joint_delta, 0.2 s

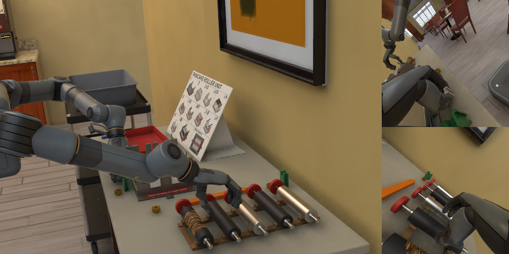R joints 59 102 -86 103 53 -18 55, 610 -501 68, 20 -3 -98, 98 -7 21, 50, tips 17 14 123, 27 80 124, 6 80 125, -16 80 121. L joints 67 54 -74 120 97 -50 -31, 429 -27 12, 0 -1 -100, 24 97 -1, 11, tips 16 -34 123, 25 -61 124, 6 -62 125, -13 -57 121. Torso joints 609. Base. Camera 142 -1558 666, 34 89 -31, 92 -38 -8

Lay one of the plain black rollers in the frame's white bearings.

R498499500499497501503500t500500500i500500500m500501500r499501500 L521512514511525488508489t504478492i499514495m500508497r500500500 T501 B500500500
